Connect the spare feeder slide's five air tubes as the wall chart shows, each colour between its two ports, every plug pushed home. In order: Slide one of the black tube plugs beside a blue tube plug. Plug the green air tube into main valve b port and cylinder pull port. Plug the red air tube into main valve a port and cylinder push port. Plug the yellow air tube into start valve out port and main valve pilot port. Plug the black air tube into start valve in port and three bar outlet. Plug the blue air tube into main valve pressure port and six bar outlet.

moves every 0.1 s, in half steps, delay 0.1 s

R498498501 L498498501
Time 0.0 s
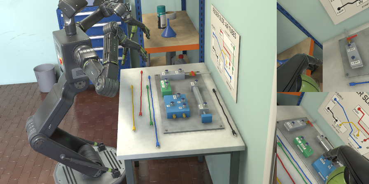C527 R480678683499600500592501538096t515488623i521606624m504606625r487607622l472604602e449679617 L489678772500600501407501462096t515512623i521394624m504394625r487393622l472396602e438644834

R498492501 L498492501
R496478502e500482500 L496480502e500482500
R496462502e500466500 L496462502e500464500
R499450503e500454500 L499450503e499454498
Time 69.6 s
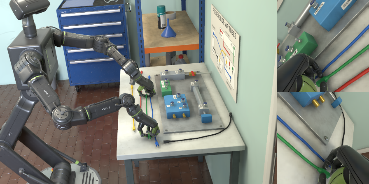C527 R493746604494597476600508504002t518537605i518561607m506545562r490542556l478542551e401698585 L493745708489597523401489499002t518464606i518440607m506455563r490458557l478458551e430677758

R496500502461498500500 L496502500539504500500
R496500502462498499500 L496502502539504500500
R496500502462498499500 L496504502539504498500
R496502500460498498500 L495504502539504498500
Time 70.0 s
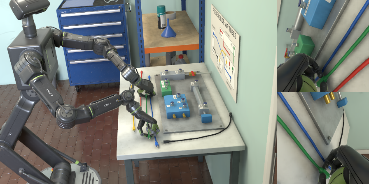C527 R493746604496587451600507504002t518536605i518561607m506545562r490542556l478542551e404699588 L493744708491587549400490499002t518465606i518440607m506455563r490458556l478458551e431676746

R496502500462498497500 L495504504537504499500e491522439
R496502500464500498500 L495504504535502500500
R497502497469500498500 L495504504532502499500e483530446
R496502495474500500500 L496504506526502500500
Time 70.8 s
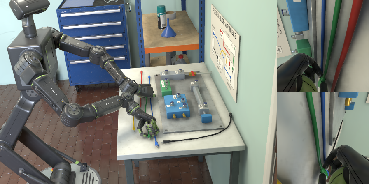C527 R493745603500561420600506505003t518536605i518561606m506545562r490542556l478542551e408702595 L493743709495561579400493500002t518465606i518440606m506455563r490458556l478458551e427682727

hold
hold
hold
hold
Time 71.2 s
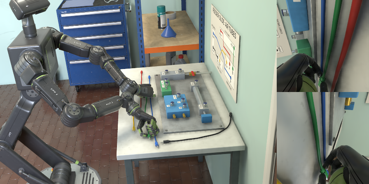C527 R493745603500560420600506505003t518536605i518561606m506545562r490542556l478542551e408702596 L493743708495561579400493499002t518465606i518440606m506455563r490458556l478458551e427682726

hold
hold
hold
hold
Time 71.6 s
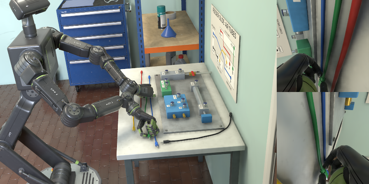C527 R493745603500560420600506505003t518536605i518561606m506545562r490542556l478542551e408702596 L493743708495561579400493499002t518465606i518440606m506455563r490458556l478458551e427682726

hold
hold
hold
hold
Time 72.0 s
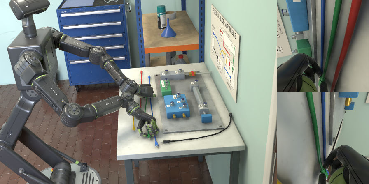C527 R493745603500560420600506505003t518536605i518561606m506545562r490542556l478542551e408702596 L493743708495561579400493499002t518465606i518440606m506455563r490458556l478458551e427682726

hold
Rt501509496i502491497m500500501r500501501l500500501 Lt501490495i502509497m500500501r500499501l500500501
Rt502515492i503485493 Lt502484491i503514493
R496500495501502502500t502516491i503484492 L497502508t502483490i503516492r500499500e496508500
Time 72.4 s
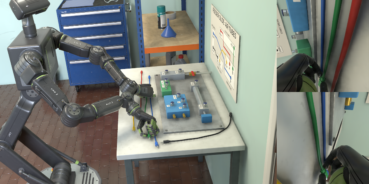C527 R493745603500560420600506505002t518536605i519561606m506545563r490542556l478542551e408702596 L493743709496561579400493499002t518465606i519440606m506455563r490458556l478458551e427682727

R494488496509500505500r500500499l501500499e501488487 L497490508493496499500l501500500e501508517
R495472498519500505500t502515491e499480477 L497476508482492493500t501482489r500500499l501500499e506502539
R494454507535502504500i503484491m500500499 L500464504470488487500i503516491m500500499e511492554
R491446515546504506500 L503454503462488484500
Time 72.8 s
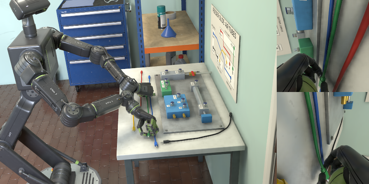C527 R493743603499566425600507505000t519537605i518560607m506545563r490543556l478542551e408700593 L493742709495566575400495497002t519465607i518441607m506455563r490457557l478458551e428683731

R488444518553504505500t501516490 L507452501456488480500
R488444523554506505500 L508454499452488480500
R485450531556508504500 L513456499450488480500
R480454539555510502500 L515458500451490482500
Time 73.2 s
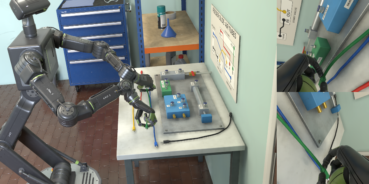C527 R491733608494589454599509505000t519538605i520560607m506545562r490543556l478542551e406696587 L495733707500587550401507488001t518465607i520441607m506455563r490457556l478458551e430681746

R475458552554516498500 L518460501450496485500
R472462565551522497500e488510499 L520464502449502487500e489502564
R468466571550524495500 L526466504447506488500e485504561
R467468573548526494500 L530468504448508490500e481510556
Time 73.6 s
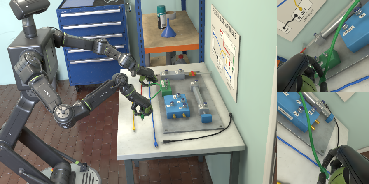C527 R486724620492600494600508497000t519538605i520560607m506545562r490543556l478542551e403697585 L500726706509599514402512481001t518465607i520441607m506455563r490457556l478458551e428681760

R467470575548528494500 L529470502448510490500e479514551
R469476579547528493500 L529472502447512493500
R474484586545530487500 L526478504448516496500
R478494595541534484500 L519488505450518500500
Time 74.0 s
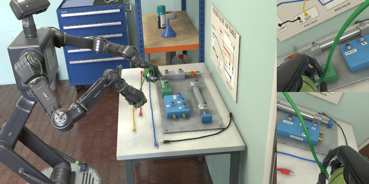C527 R480718638500595531598506480000t519538605i520560607m506545562r490543556l478542551e399704588 L507719704514596475402510484001t518464607i520441607m506455563r490457556l478458551e424683771

R485502600538536483500 L512496503450520505500
R488506603535536480500 L510502502453524507500
R491508594531534480500 L508504503460522509500
R491506580528530484500 L504504500466518506500
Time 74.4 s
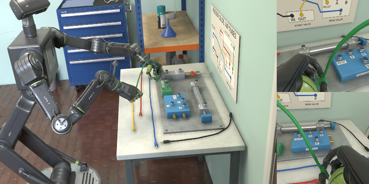C527 R478717660523580555590503456000t519538605i520560607m506545562r490543556l478542551e393718601 L510717703504580441400503498001t518464607i520441607m506455562r490457556l478458551e421687776

R491504565522522486500 L502502499472516506500
R492502547515516489500 L501502497480512504500
R495500524508510494500 L498498496490506502500
L497500497
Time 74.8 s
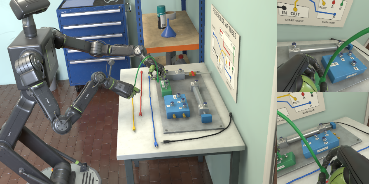C527 R477718675542567561581503442000t519538605i520560607m506545562r490543556l478542551e388726616 L511718703492566425400499509001t518464607i520441607m506455562r490457556l478458551e420690772

hold
L497498499500500500500
hold
hold
hold
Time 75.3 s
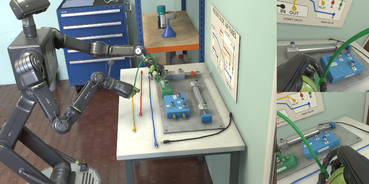C527 R477718676543566562580503441000t519538605i520560607m506545562r490543556l478542551e387727618 L511718702491565424401498510001t518464607i520441607m506455562r490457556l478458551e420691772

R497500499
R498500496
hold
hold
R498498501
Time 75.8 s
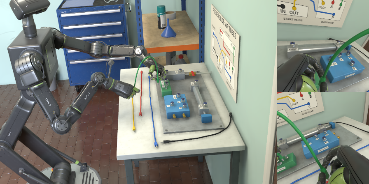C527 R477718676543566562580503441000t519538605i520560607m506545562r490543556l478542551e387727617 L511718702491565424401498510001t518464607i520441607m506455562r490457556l478458551e420691772

hold
B502500499
Lt503482489 B509499496
B519497492
B529496489
B537495485
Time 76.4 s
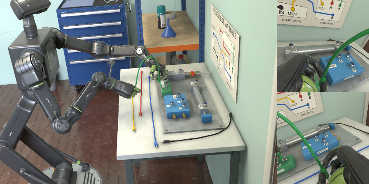C527 R480717674544566561580503440000t519538605i520560607m506545562r490543556l478542551e390727617 L514717700491565424401499511001t518464607i520441607m506455562r490457556l478458551e425691770

B544494482
B550493480
B552493479
B554493478
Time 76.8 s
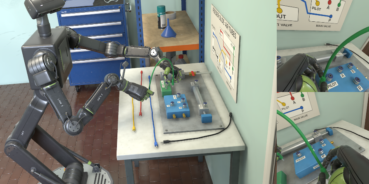C527 R498718665547566559576503436000t519538605i520560607m506545562r490543556l478542551e405727612 L534718689487565425401498516001t518464607i520441607m506455562r490457556l478458551e448691764

B554493478
B552493479
B547493481
B541494483
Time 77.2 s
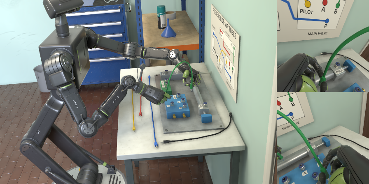C527 R520718652551566556572503431000t519538605i520560607m506545562r490543556l478542551e423727606 L557718674481565426403498523001t518464607i520441607m506455562r490457556l478458551e476691755

B533496486
Rt502515491i501484490 B524497490
B515498494
hold
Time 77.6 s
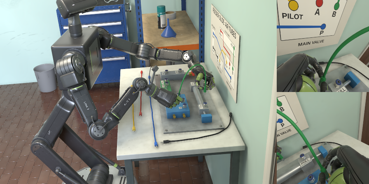C527 R533718642553566554569503428000t519538605i520560607m506545562r490543556l478542551e434727601 L571718663478565427404498527001t518464607i520441607m506455562r490457556l478458551e493691748

hold
B500500500
hold
hold
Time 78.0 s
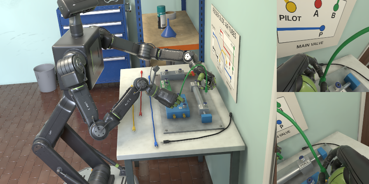C527 R533718642553566553569503427000t520538605i520560607m506545562r490543556l478542551e435727600 L571717662478565427404499528001t518464607i520441607m506455562r490457556l478458551e495691747

hold
hold
hold
hold
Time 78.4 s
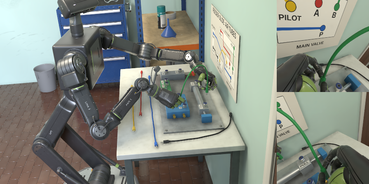C527 R535718642553566553569503427000t520538605i520560607m506545562r490543556l478542551e435727600 L572718662478565427404498528001t518464607i520441607m506455562r490457556l478458551e495691746

hold
R506500508499500494500 L494498485502500499500
R512500519501500488500 L489498470504502498500
R516500528502500484500 L486496458505502498500
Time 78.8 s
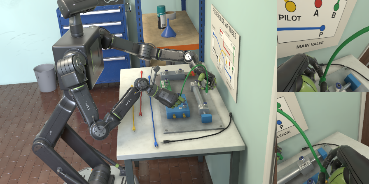C527 R535718642554565553569502427000t520538605i520560607m506545562r490543556l478542551e435727600 L572718661478565427404499527001t518464607i520441607m506455562r490457556l478458551e495691746

R520502531502500480500 L485496456507500497500
R520502531502500480500 L483496455507500497500
R516502526502500484500e502500505 L485496461505500498500
R513504520500500489500e510494493 L489500470
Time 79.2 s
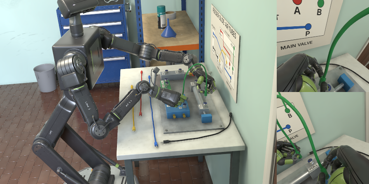C527 R540718649562556554569494428000t520538605i520560607m506545562r490543556l478542551e434729606 L569718652479569431404499528001t518464607i520441607m506455562r490457556l478458551e497690742

R514506516499500494500e513494494 L492504477502500499500
R508504509 L495506489
hold
hold
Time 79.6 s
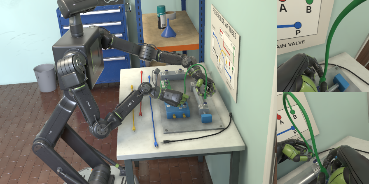C527 R543720652565553554568490428000t520538605i520560607m506545562r490543556l478542551e436728605 L568719647479570432404499528001t518464607i520441607m506455562r490457556l478458551e497690738

hold
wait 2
R498504501 L498504501
R499510503 L498510501
R499514503 L497512499
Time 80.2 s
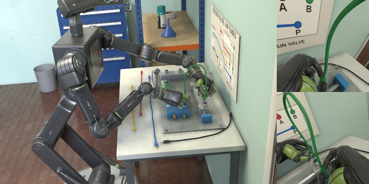C527 R543720652565553554568490428000t520538605i520560607m506545562r490543556l478542551e435728605 L568720647479570432404499528001t518464607i520441607m506455562r490457556l478458551e497690738

R498514501 L497510499
R497514499 L498512501
R497512499 L498510501
R498510501 L496508502
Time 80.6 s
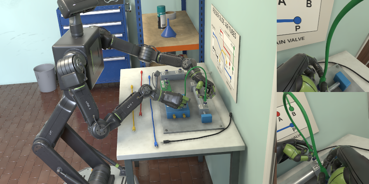C527 R543723652565553554568490428000t520538605i520560607m506545562r490543556l478542551e434729605 L568722647479570432404499528001t518464607i520441607m506455562r490457556l478458551e496691738

hold
hold
Lt504483489i502517489
R498504501t500517490i503482489 L496506502t504480487i503519487
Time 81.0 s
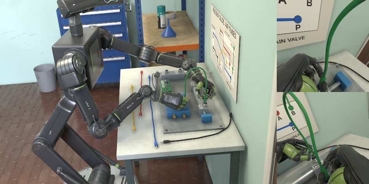C527 R543724652565553554568490428000t521538605i520560607m506545562r490543556l478542551e434729606 L568723647480570432404499528001t519464607i520441607m506455562r490457556l478458551e496691737

R498514501t500519488i503481487 L496516502t503478486i503520486
R496524500 L494524501t503478485
R494534501 L494530501
R494542501i504480487 L494538501
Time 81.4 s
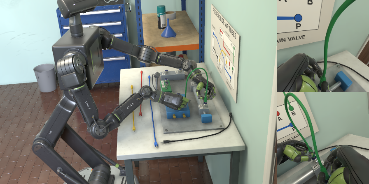C527 R543724652566552554568489428000t521538605i518560607m506545562r490543556l478542551e433729606 L568724647480570431404500528001t521464607i519441607m506455562r490457556l478458551e496692737

R494548501 L495544502t500478486i504520487
R496552500 L495548502
R495544498e488504497
L495538502
